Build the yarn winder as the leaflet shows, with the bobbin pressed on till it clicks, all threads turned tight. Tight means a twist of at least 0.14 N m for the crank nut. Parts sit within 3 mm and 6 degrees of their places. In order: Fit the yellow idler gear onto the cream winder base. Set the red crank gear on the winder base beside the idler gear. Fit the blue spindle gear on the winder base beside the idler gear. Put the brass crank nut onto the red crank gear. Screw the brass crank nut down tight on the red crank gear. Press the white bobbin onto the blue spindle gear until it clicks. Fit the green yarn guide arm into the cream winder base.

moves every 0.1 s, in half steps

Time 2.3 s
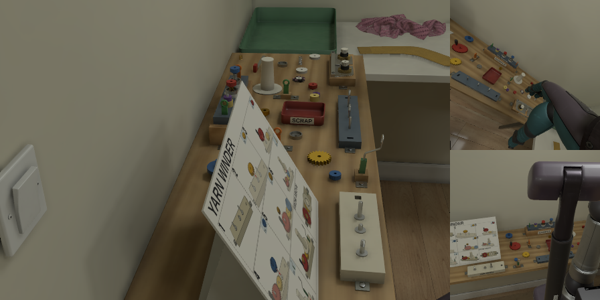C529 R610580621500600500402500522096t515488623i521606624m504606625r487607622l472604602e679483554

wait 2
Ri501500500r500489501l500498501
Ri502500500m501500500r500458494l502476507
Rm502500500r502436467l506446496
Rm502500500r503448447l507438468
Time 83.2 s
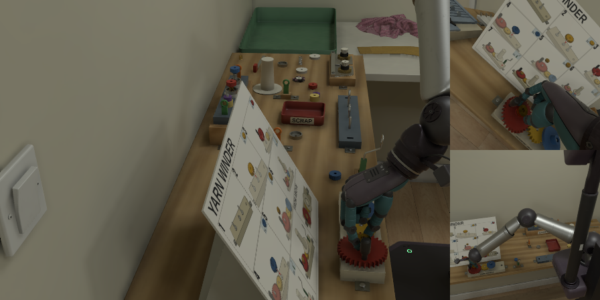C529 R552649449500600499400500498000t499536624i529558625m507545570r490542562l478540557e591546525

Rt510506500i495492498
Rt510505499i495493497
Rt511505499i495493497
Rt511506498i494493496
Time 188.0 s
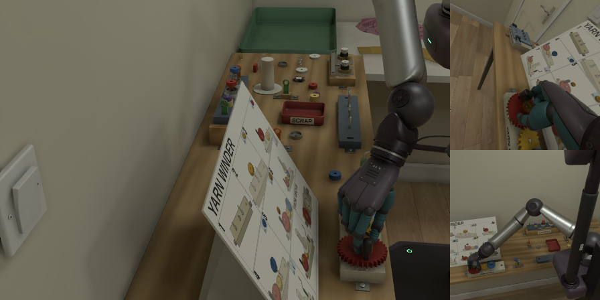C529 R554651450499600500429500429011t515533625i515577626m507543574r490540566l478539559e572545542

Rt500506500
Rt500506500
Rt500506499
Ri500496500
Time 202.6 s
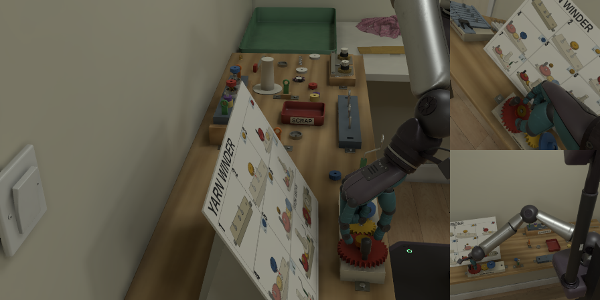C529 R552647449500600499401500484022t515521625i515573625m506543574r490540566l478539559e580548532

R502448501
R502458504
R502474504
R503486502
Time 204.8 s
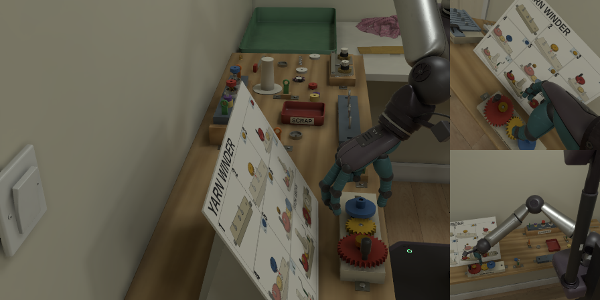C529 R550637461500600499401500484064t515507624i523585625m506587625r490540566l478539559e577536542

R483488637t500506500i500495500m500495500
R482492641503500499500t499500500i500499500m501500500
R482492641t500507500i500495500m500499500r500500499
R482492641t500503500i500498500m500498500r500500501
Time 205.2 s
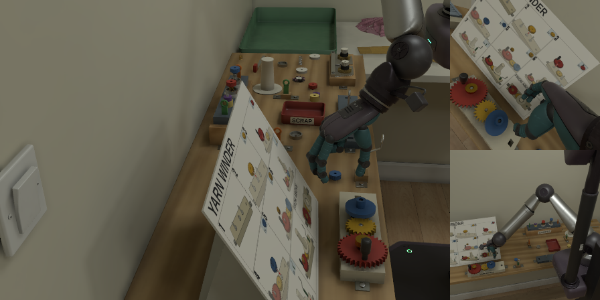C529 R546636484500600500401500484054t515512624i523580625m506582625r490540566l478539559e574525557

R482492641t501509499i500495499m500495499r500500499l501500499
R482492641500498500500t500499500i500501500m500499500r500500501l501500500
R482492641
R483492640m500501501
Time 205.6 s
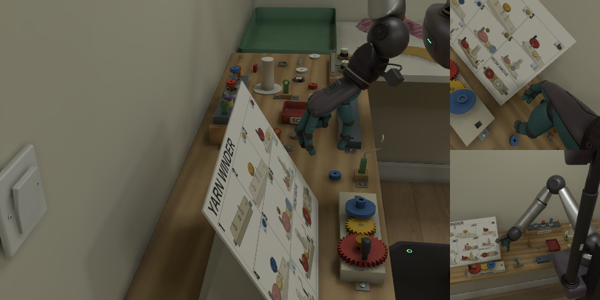C529 R543635508500600500401500483048t515516624i523579625m506579625r490540566l479539559e574515572

R483492640
R482494641
R481494640e519468589
R481494640e521472590
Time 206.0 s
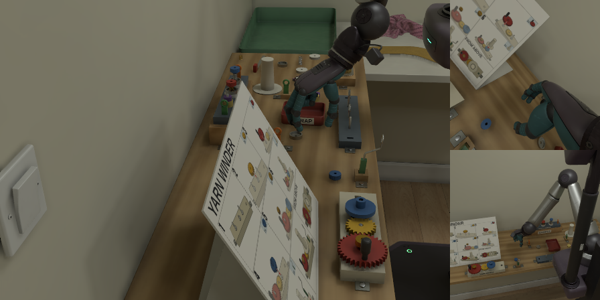C529 R539634532500600500402500483050t515514624i523579625m506580625r490540566l479539559e577508587

R482494641e524476592
R483492640500498500500e527478591
R483492640e530482593
R483494640e533486592
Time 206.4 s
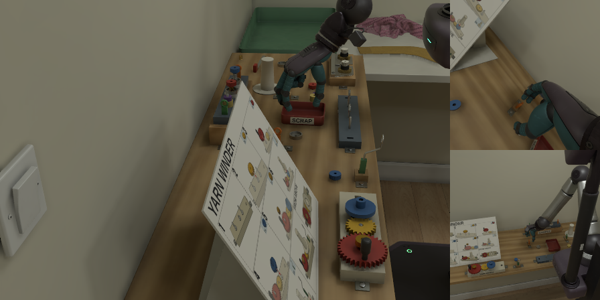C529 R536633555500600499402500482050t515514624i523579625m506579625r490540566l479539559e582504603

R482494641e537492593
R481494640e542496593
R481494640e544500594
R481494640e546504591
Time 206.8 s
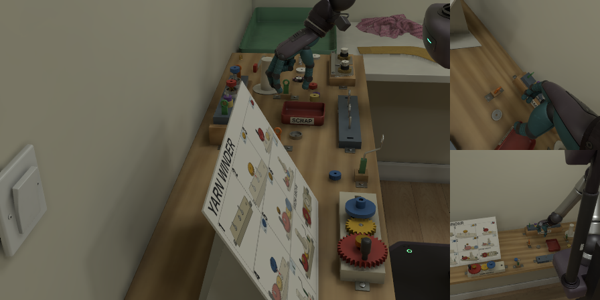C529 R532632579500600499402500482050t515514624i523579625m506579625r490540566l479539559e588503619

R481494640502498501500e547506589
R481494640e549510586
R481494640e549514581
R481494640e549518577
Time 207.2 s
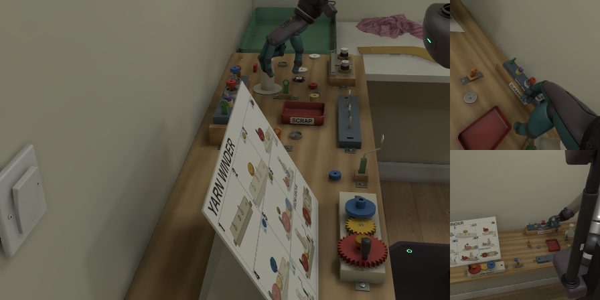C529 R529631603500600500402500481050t515514624i523579625m506579625r490540566l479539559e597505634

R482494639e547522573
R482496639
R482496639500500500500
R482500634
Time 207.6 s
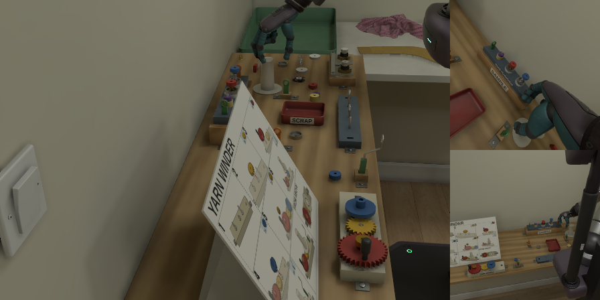C529 R525631627500600500402500481050t515514624i523579625m506579625r490540566l479539559e605509646

R484502623
R487508595
R491514565
R497512531
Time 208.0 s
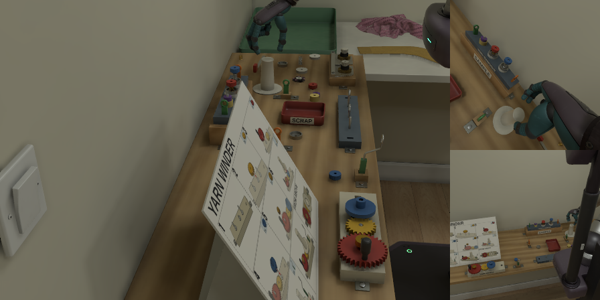C529 R522632645500600500402500481050t515514624i523579625m506579625r490540566l479539559e608515654

R500506512
hold
hold
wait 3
R502500497
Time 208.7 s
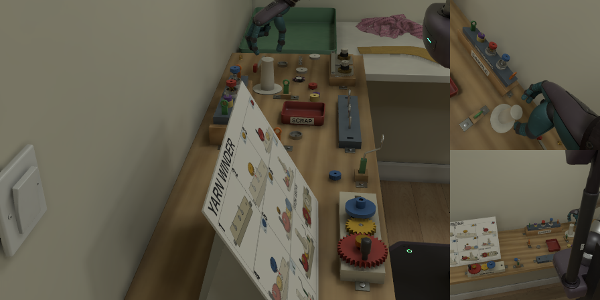C529 R522633647500600500402500481050t515514624i523579625m506579625r490540566l479539559e608516655

hold
hold
R501498498
hold
R501498498
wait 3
R501518498
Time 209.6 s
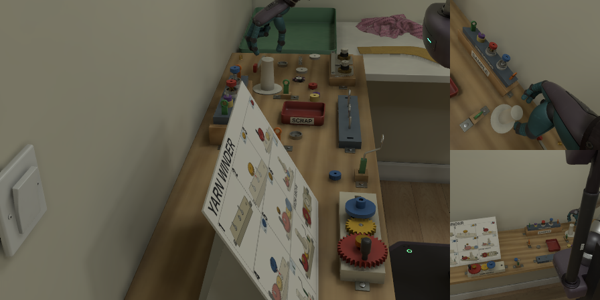C529 R522633646500600500402500481050t515514624i523579625m506579625r490540566l479539559e608516655

R501536498
R501552498500498500500
R500554500
R501544498
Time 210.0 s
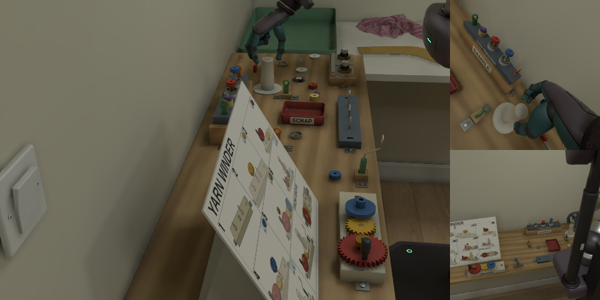C529 R522640646500600500402500480050t515514624i523579625m506579625r490540567l479539559e606522659

R501532498
R503516499
hold
hold
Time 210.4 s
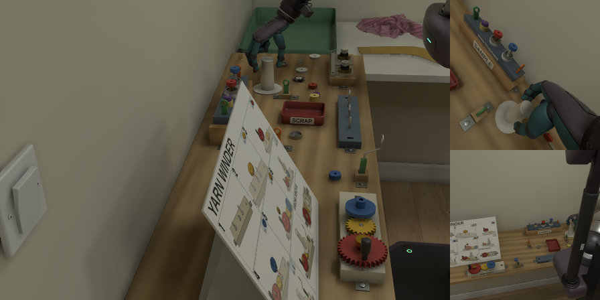C529 R522645646500600500402500480050t515514624i523579625m506579625r490540567l479539559e605525661

R501498498
hold
Rt500506500i500495500m500495500
hold
Ri500495500m500495500
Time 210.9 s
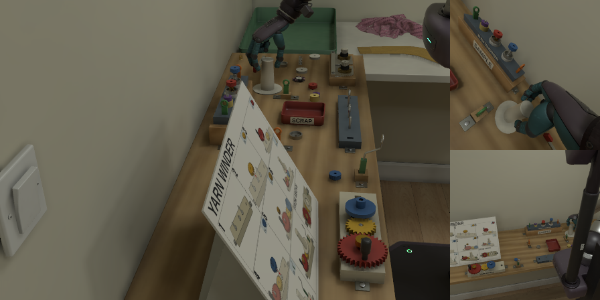C529 R522645646500600500402500480041t515519625i523575625m506575625r490540567l479539559e605525661

Rt500504500i500495500m500495500
Rt500504500i500495500m500495500
Rt500504500i500495500m500495500
Rt500504500i500495500m500495500
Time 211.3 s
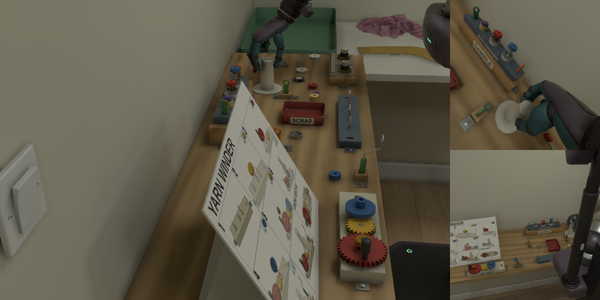C529 R522645646500600500402500480033t515522625i524570626m506570626r490540567l479539559e605525661

Rt500501500i500499500m500499500
Rt501516496i499493498m500493497r500500498l500500499
Rt503532489i498486496m499486494r500500497l500500497
Rt504542482i498480493m499481491
Rt504540483r500500497
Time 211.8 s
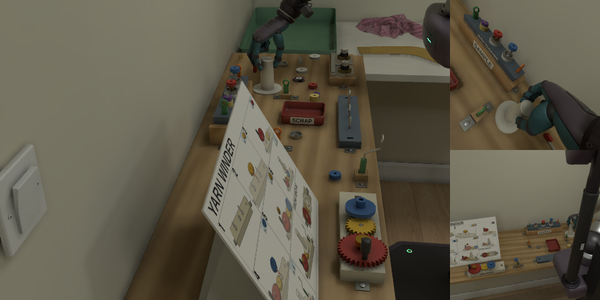C529 R522645646500600500402500480029t515525624i523569625m505569625r490540564l479539557e605525661

Rt504540483i498478493m500480492r500500497l501501498
Rl501501498
Rr500500497l500501498
hold
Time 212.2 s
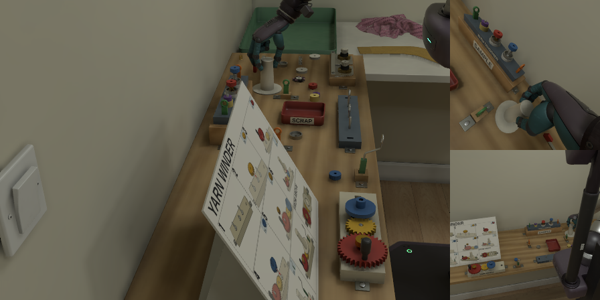C529 R522645646500600500402500480028t515525624i525568625m506568625r490540561l479540555e605525661

R501496498t505540482r500500497l500500498
R501488498
R502474497t506540482r500501498l500501498
R504448493
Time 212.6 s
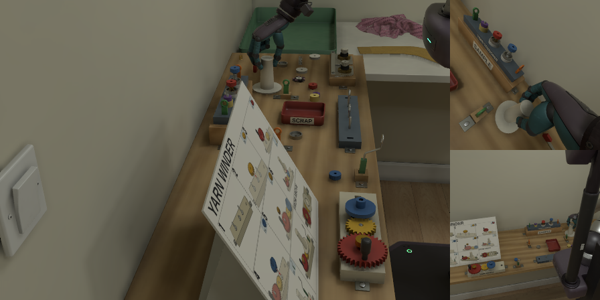C529 R522643646500600500402500480028t515525624i525568625m506569625r490540558l479541553e605524660

R506422483
R510400464500496500500r499501499l500501499
R515394441500494500500e524410426
R520402414500488500500e523416420
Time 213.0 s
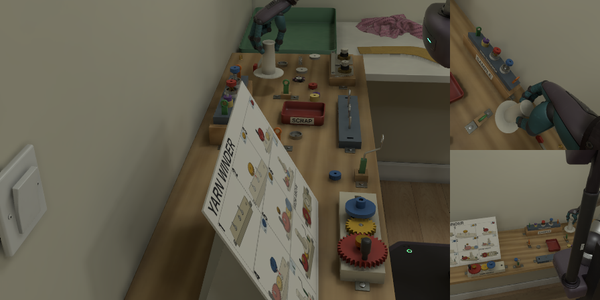C529 R523628642500600500402500478028t515525624i525568625m506569625r490541557l478542551e609512652

R522418394500486500500r500501499e520426421
R524438379501484498500e515442432
R528454372501484498500e511452436
R529470368500482500500e501462440
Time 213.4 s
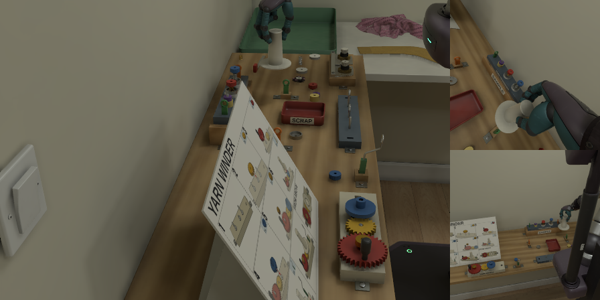C529 R527616622500600501405500470028t515525624i525568625m506569625r490542556l478542551e612500639

R530480366498482499500e495468443
R531488364498482499500
R529494363500484500500
R531500364500482500500
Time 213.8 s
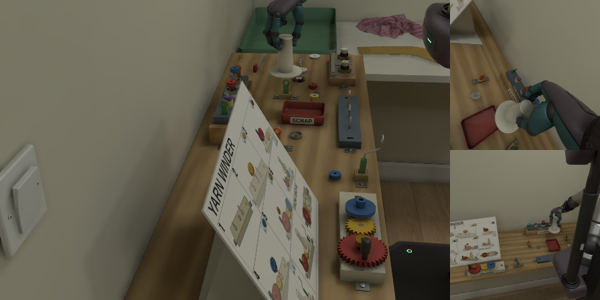C529 R531614599500600501408501460028t515525624i525568625m506569625r490542556l478542551e611495629

R531504364500482500500
R530506366498482499500
R531508364497484501500
R530510366499484502500t507540482i496478492r500501499
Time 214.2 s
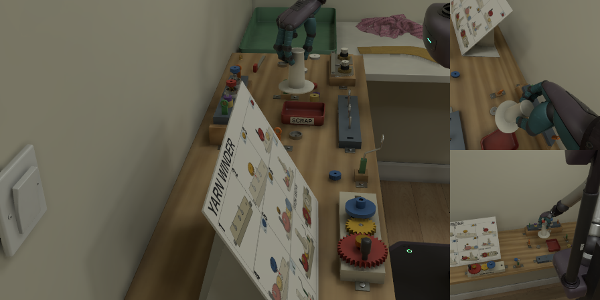C529 R536615576501600500413501451028t515525624i525568625m506569625r490542556l478542551e605493618

R528510365499484502500
R528510365500482500500
R528508365500482500500
R531508364500482500500
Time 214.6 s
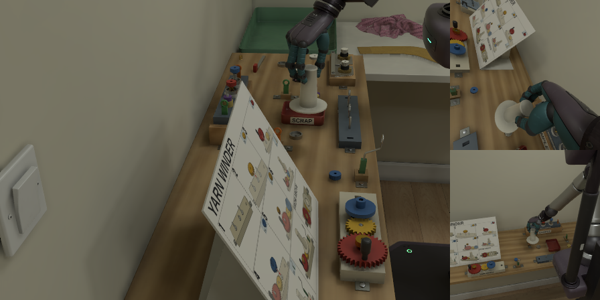C529 R541617553500600501418501442028t517525624i525569625m506568625r490543556l478542551e599493604

R531508364500484500500
R531508364500484500500
R530510366500482500500
R530508366499482502500
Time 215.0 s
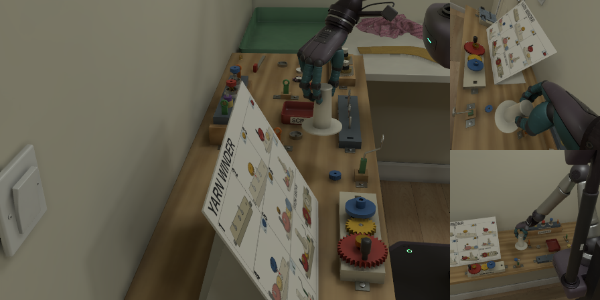C529 R545619529501600501424501435028t517525624i525569625m506568625r490543556l478542551e597494585

R530508366499482502500
R531510364499484502500
R529510363500484500500
R531512364500484500500
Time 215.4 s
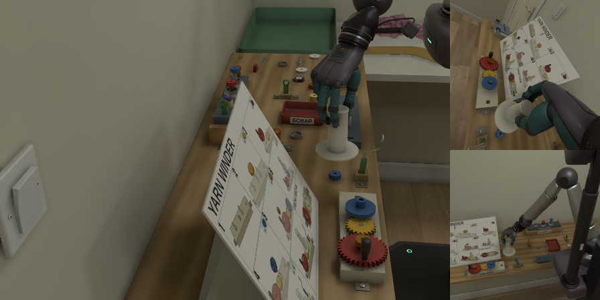C529 R550621506500600501431501428028t517525624i525569625m506568625r490543556l478542551e599497567

R530510366499484502500t504540482
R529512370499488502500
R526514380499492502500
R521520407
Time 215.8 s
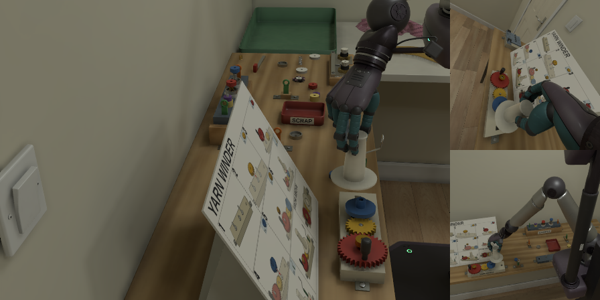C529 R554624483500600501437501422028t517525624i525569625m506568625r490543556l478542551e606503548

R516524439
R509518473
hold
hold
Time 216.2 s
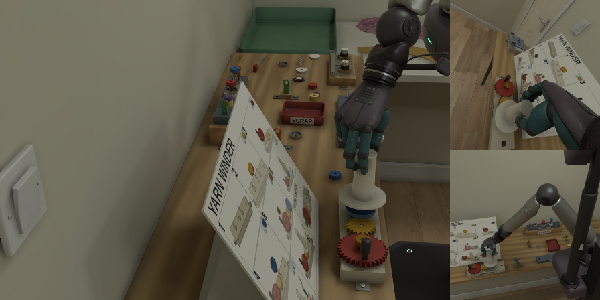C529 R556627475500600501437500422028t517525624i525569625m506568625r490543556l478542551e608507541

hold
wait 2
R501500505t503540482i496477492
hold
R501498505
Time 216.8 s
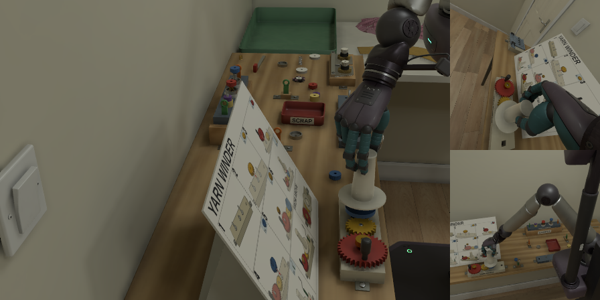C529 R556627476500600501437500422028t516525624i525569625m506568625r490543556l478542551e608507542

hold
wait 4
R501500503
R499500502498500499500
R499502502497500498500
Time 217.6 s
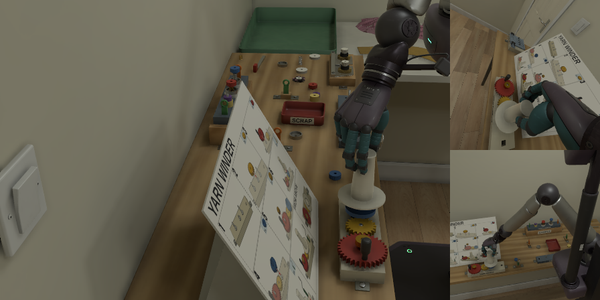C529 R556627476500600500437500422028t516525624i524569625m506568625r490543556l478542551e607507542

R499504502
R501506503
R503506502
R503506502
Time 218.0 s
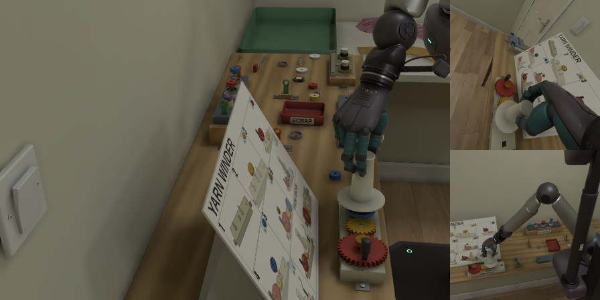C529 R556628476501600499437500422028t516525624i524569625m506568625r490543556l478542551e605508543

R502508501
R502510501
R502512501
R501512503
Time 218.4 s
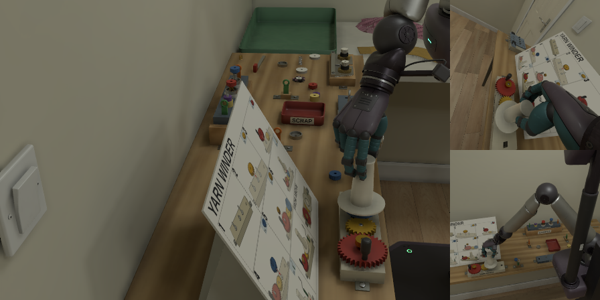C529 R556630475501600499437500422028t516525624i524569625m506568625r490543556l478542551e603509543

R501512503
R501512503
R503512502
R503512502
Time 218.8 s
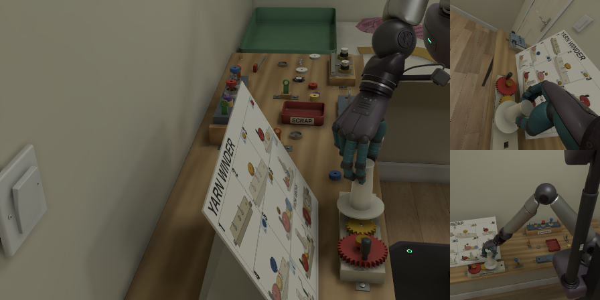C529 R556632476500600499437500422028t516525624i524568625m506568625r490543556l478542551e601510543

R502514504
R501518503
R501524503
hold
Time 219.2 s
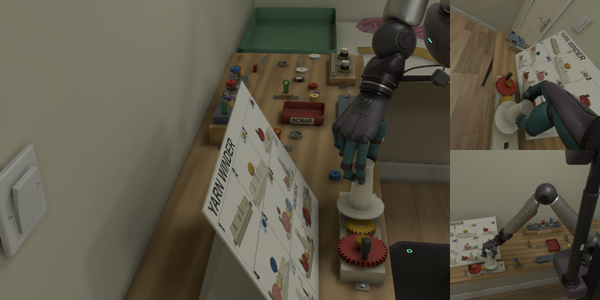C529 R555632475500600499437499422028t516525624i524568625m506568625r490543556l478542551e600510542

R502524504i497480493
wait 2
R504526505
R504532505
R504536505
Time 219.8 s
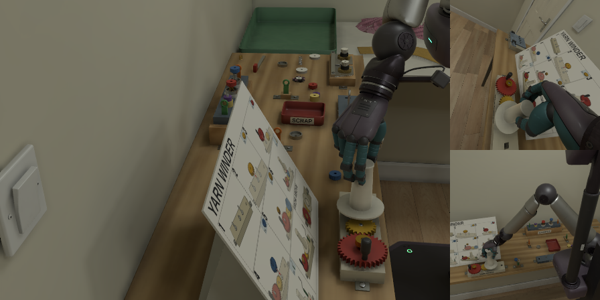C529 R555633475500600498437499422028t516524624i525568625m506567624r490543556l478542551e600511542

R502538504
R502538504
R502540504
R504540505
R504542505
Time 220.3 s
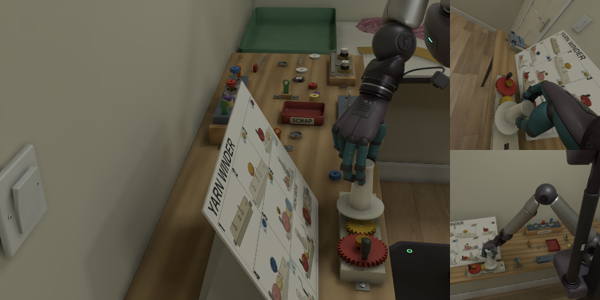C529 R555633475500600498437498422028t515523624i524567624m506566623r490543556l478542551e599511542

hold
hold
R502504501t503533489i498486497m500487496
R504506505t501512498i499495499m500495499
Rt500499500i500501500m500501500
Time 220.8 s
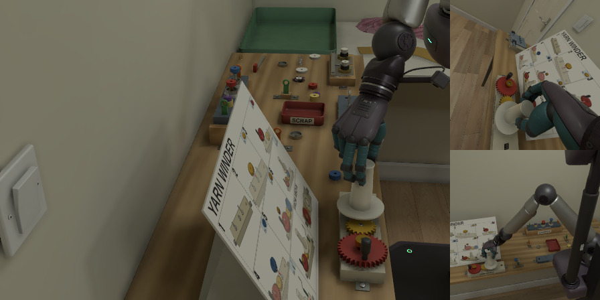C529 R555633475500600499437499422030t515522624i525567625m506567624r490543556l478542551e601511542

Rt500497500i500503500m500503500
R503498507t500496499i500505500m500505500
R502482504t500492500i499511501m500511501r500498504l501498503
R502458504m500510501r500499503l500499503
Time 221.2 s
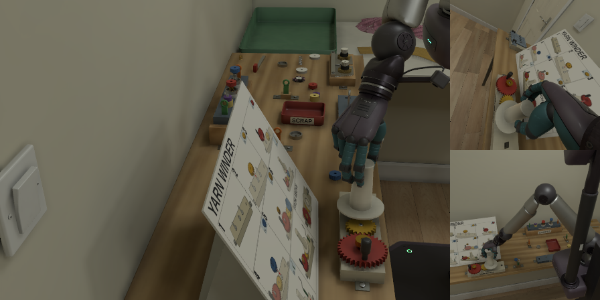C529 R555632475501600499437500422044t515516624i524575625m506575624r490542557l478541552e601510542

R503444502t500497500i499505500m500506501r500498507l500499504
R503442502r500499504l500499502
R503450502t500501500l501497504
R503470502r500500502l501498503
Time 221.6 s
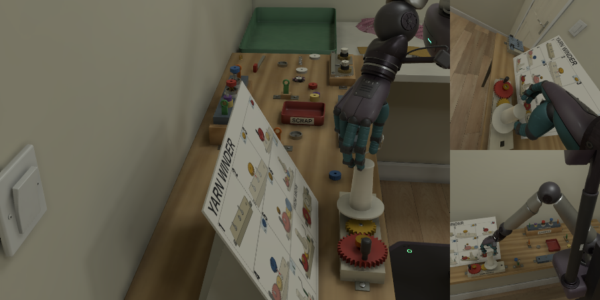C529 R556623476500600499437500422048t515514624i524578625m506579625r490540562l479539557e608506544

R501484503r500500502l501499504
R501496503r500500502l500500502
Rt500501500r500500502
Rr500500502
Ri500501500
Rt500497501i499505501m500495498
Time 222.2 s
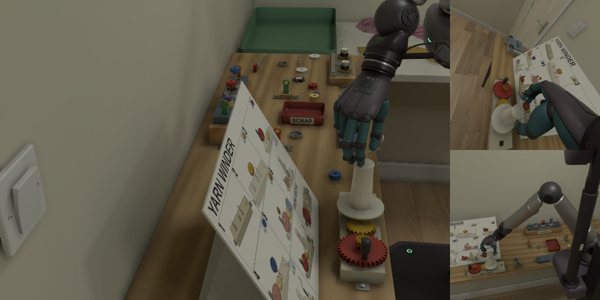C529 R556622476501600499437500422048t515515624i524578625m506579625r490540566l479538559e609505544

Rt500489502i497514502m499483489
Rt500480500i494522500m499470471
Rt500477498i494522498m500472457
Rt500483497i494514497m501485464
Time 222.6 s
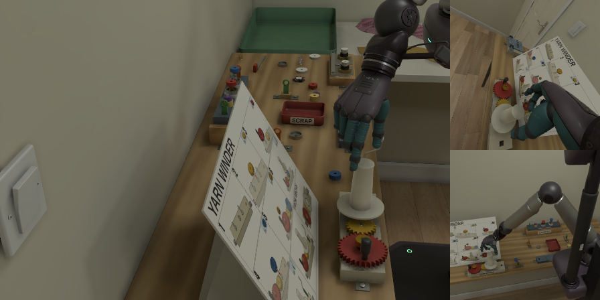C529 R556622476501600499437500422062t515497625i518600626m505549597r490540566l479538559e609505544

Ri497506498m501495479
Rm501499492
hold
Rm500499498
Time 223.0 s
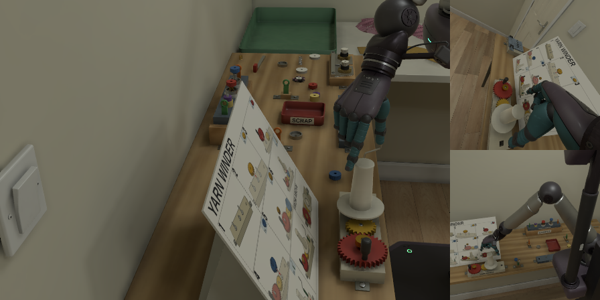C529 R556622476501600499437500422070t515488623i515604624m506544575r490540566l479538559e609505544

hold
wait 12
R507492519t500504502i500498501
R511486539501496503500t500518502i500488501
R520486571505488508500
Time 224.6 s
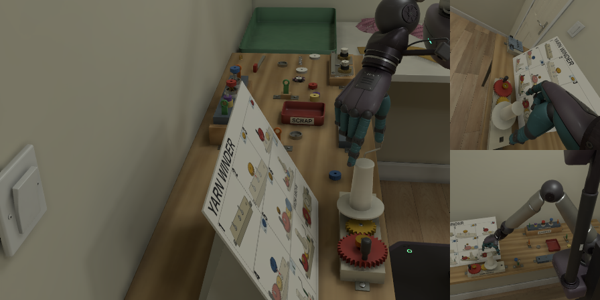C529 R557621479500600499438499421056t515498625i515596626m506543574r490540566l479538559e609503546

R527492594507476511500i500488500
R533502609511468516500t500509499i500489499
R532508613512464519500t500511500i500488500
R532516613512462519500t500512500i500488500
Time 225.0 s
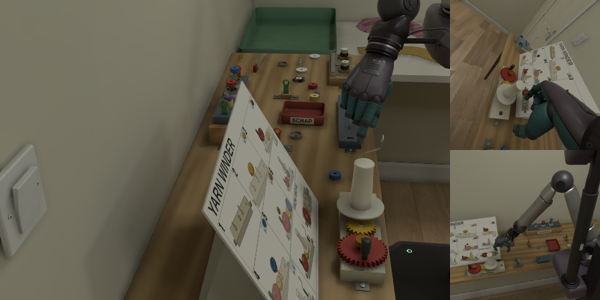C529 R561622497490599505453499412035t515512625i515582625m506543574r490540566l479538559e602497562

R533524611511460521500t500511500i500487500
R533538609508460521500t500509500i500495500
R530554598508462521500t500502500i500495500
R525572571506466518500t500502500i499497500e416548538
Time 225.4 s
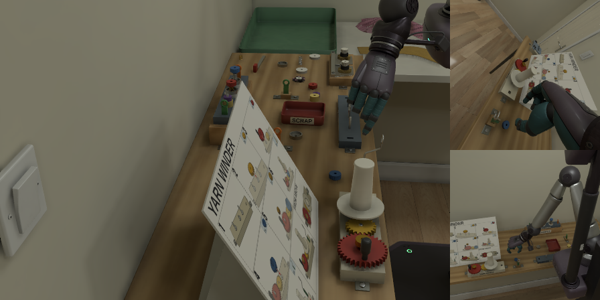C529 R565629515476597506475500403022t515521625i515573625m506543574r490540566l479538559e593498576

R517582545503472514500t500503499i500495499l500501500
R510574522501482510500t502518496i502482496m500500498r500500498l500501498
R505554510t501508499i501492499m500501500r500500499l500501500
R502530504t501517496i502484496m500500498r500500497l501500498
